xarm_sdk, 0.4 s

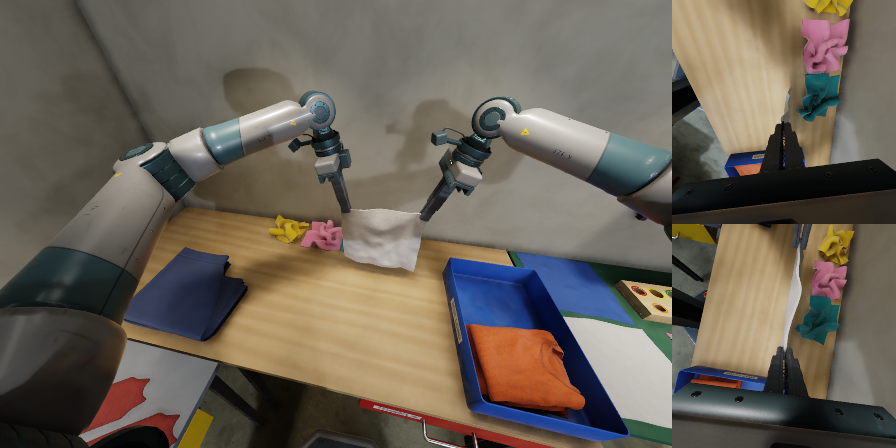R 648 -146 302, 0 27 -96, 100 0 0, 3. L 648 70 301, 0 -28 -96, 100 0 0, 4. Base. Camera 141 14 678, 75 12 -65, 16 -99 0
right.set_servo_cartesian([647.8, -146.1, 301.6, 179.9, -15.6, 89.9])
right.set_gripper_position(22)
left.set_servo_cartesian([648.0, 70.2, 300.7, 180.0, 16.0, 89.9])
left.set_gripper_position(23)
base.move(0.0, 0.0, 0.0)

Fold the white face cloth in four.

right.set_servo_cartesian([647.9, -146.5, 301.5, 179.9, -15.7, 89.9])
right.set_gripper_position(37)
left.set_servo_cartesian([648.1, 70.3, 300.6, 180.1, 15.8, 89.9])
left.set_gripper_position(34)
base.move(0.0, 0.1, 0.0)
